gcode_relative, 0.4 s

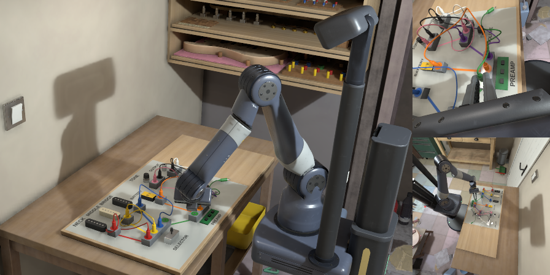R 374 133 86, 25 -66 -71, -94 -35 0, 10. Base. Camera -272 1505 1035, 37 -82 -43, -90 -43 5

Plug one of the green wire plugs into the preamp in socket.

G91 G1 X-1.9 Y0.7 Z-5.2 A0.4 B0.3 C-0.5 S0.1
